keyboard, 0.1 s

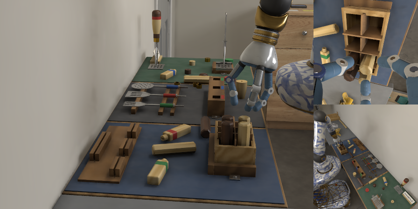R 217 370 1123, -24 95 -18, 83 11 -54, 44, tips 0 -30 147, 26 15 147, -27 15 147. Base. Camera 512, 0 32 95, 100 0 0

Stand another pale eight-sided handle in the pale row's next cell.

> a7 f1 w22 k1 e3 l1
